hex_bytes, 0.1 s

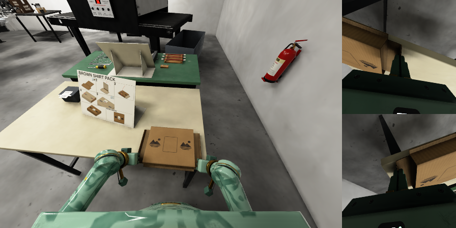R 159 597 196, -11 87 48, -98 -17 10, 2. L -183 595 229, 19 87 46, -98 18 7, 2. Base. Head 0 49. Camera 1424, 0 75 66, 100 0 0

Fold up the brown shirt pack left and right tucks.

79280E8368FF7FB770FFF78F7DC841701800879FFF800800800800800
